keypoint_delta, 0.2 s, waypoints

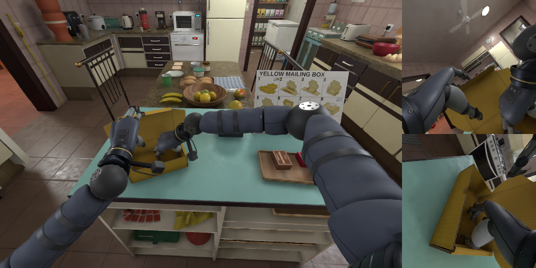R -130 509 478, -4 93 36, -99 1 -14, 53, tips 15 17 124, 25 92 126, 6 77 125, -10 40 66, -21 39 60. L -196 336 432, -4 57 82, 4 82 -56, 91, tips 15 9 124, 22 -93 127, 7 -102 125, -10 -40 66, -22 -39 59. Base. Head -19 40. Camera 535, 0 64 77, 100 0 0

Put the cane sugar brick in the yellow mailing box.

R502450514498511470506508475t500500500i499492500m500500500r500500500l500500500 L490459480497526448493549488t500500500i502491498m500500500r500500499l500500500
